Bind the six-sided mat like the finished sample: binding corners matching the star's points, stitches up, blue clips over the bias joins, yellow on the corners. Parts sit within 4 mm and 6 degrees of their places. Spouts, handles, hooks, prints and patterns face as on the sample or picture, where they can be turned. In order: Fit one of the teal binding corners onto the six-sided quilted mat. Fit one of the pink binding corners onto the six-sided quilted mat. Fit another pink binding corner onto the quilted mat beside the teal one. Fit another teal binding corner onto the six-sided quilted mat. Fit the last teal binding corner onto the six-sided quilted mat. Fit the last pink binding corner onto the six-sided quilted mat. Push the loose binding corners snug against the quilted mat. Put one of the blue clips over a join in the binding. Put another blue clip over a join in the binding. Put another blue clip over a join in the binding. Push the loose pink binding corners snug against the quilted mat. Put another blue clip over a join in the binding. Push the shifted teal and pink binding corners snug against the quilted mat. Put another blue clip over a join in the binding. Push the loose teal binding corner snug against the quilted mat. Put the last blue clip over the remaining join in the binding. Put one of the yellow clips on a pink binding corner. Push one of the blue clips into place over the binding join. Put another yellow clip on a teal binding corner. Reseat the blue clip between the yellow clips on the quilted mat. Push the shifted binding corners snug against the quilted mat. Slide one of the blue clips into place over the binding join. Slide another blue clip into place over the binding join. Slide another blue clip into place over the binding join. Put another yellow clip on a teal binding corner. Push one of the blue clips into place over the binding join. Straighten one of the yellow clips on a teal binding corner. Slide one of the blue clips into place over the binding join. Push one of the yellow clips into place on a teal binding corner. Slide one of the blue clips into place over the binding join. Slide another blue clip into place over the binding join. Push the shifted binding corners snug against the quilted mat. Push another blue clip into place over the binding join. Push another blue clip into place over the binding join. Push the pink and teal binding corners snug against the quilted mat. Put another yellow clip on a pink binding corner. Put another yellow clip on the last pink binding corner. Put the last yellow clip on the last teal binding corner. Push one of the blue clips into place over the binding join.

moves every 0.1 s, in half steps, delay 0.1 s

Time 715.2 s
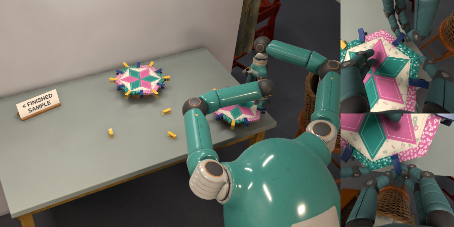C542 R609825656501599486450513586000t500493645i512511647m488500644e672770623 L604823639499578562599512487097t500558646i512443647m488444647e535785576

hold
R500500500 Lm500505502
Lt500500499
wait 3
Lt500500501m500505501
hold
hold
Lm500504502
hold
hold
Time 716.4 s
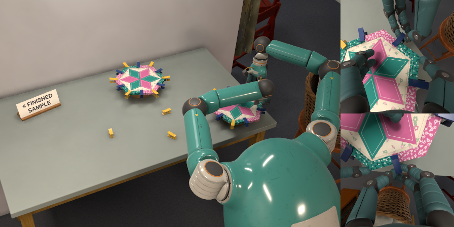C542 R609825656501599486450513586000t500493645i512511647m488499644e672770623 L605823640499578562599512487098t500558646i512443647m488443646e536785576

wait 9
Lm500504503
hold
hold
hold
hold
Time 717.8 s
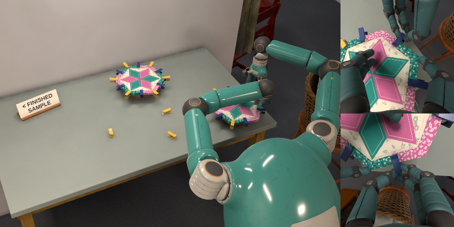C542 R609825655501599486450513586000t500493645i512511647m488499644e672770623 L605823639499578562599512487098t500558646i512443647m488443647e536785576

hold
Lm500505501
R499500498t500513493i500479490m500494497
R499500498500498500500t500511495i500481491m500496498
R498500496506494503500t500509496i500482492m500497499
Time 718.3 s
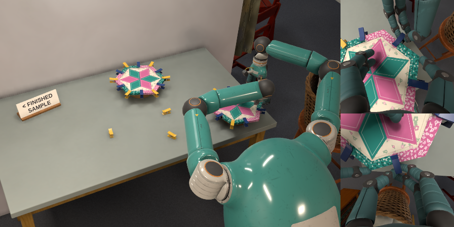C542 R609825655501599486450512586000t500493645i512511647m488500644e672769623 L605823639499578562599512488098t500558646i512443647m488443646e536785576

R498500496510492506500t500507497i500483493m500498499
R500500496514502509500i500484493m500498499
R500500496514514509500t500506497i500485494m500499499
R501500497506504503500
R498500501498488496500i500486494
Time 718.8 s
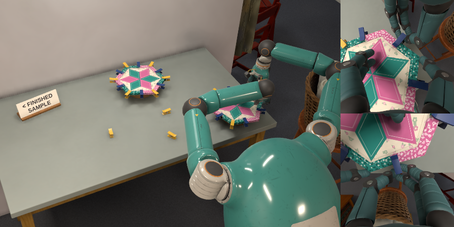C542 R610825655494600497452500588000t500493645i512511647m488501644e678769621 L605823639499578562599512488098t500558646i512443647m488443646e536785576

R496500502495488496500
Rt500506498
Ri500487495
hold
Rt500504498i500490496m500499500
R496500500t500501499i500496499
R494500501t500499500i500501500m500501500
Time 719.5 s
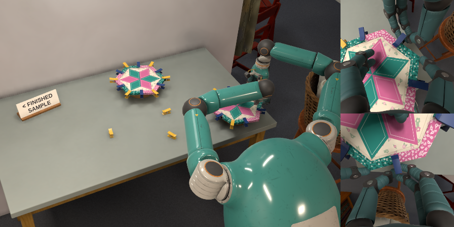C542 R610825655496600495447502585000t500493646i512511647m488501644e677769621 L605823639499578562599512488098t500558646i512443647m488443646e536785576

Rt500498500i500502500m500502500
Rt500497500i500504500m500504500
Rt500496500i500504500m500505500
R500502504t500488499i500510499m500513501
R506502511t500490499i500507499m500513501
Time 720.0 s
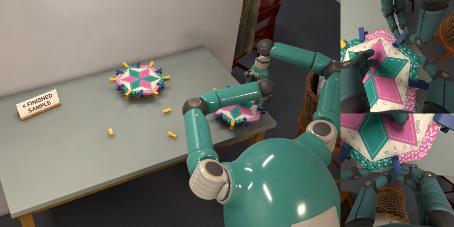C542 R609825655497600495447503585005t500488646i512515647m488505644e677769622 L605823639499578562599512487098t500558646i512443647m488443646e536785576

R509502513t500493500i500503500m500511502
R514502517t500498500i500499500
R518502520m500503501
R518502520i500498500
R515502519e502496499 Lm500505503
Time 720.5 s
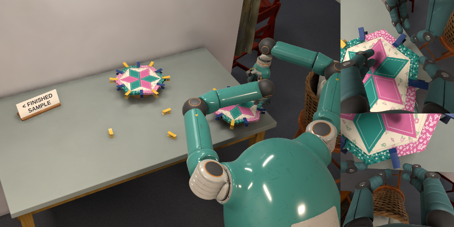C542 R612825658497600495447503585022t500480645i512520647m488517646e678769621 L605823640499578562599512487098t500558646i512443647m488443646e536785576

Rm500501500e503492496
R501500506 Le486510499
hold
Lm500506502
hold
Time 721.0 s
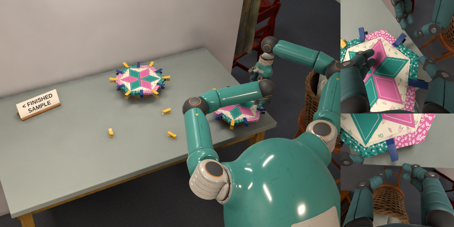C542 R614824660497600495447503585021t500480645i512519647m488518646e678768621 L605823639499578562599512487098t500558646i512443647m488443647e536783576

Lm500505501
R497504504
Lm500505501
hold
hold
R504492507t500501500
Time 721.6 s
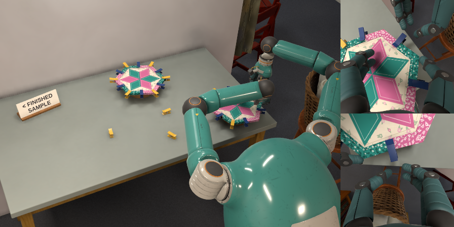C542 R614825660497600495447503585021t500480645i512519647m488518646e678768621 L605823640499578562599512487098t500558646i512443647m488443647e535784576

R505482513500498500500
R490484524500492500500
R470492532501484497500
R448498542503474496500
R432500546505468497500
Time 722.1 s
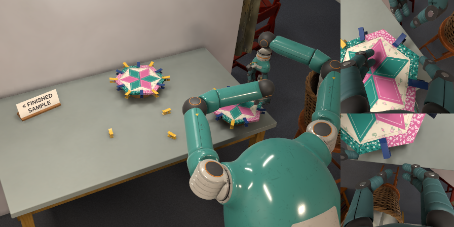C542 R611821665498600495440503580021t500481645i512519647m488518646e673768623 L605823640499578562599512487098t500558646i512443647m488443646e535784576

R420502541506466499500
R417502531504466500500
R414502522504464500500
R415504512504466500500
R429506504505472502500
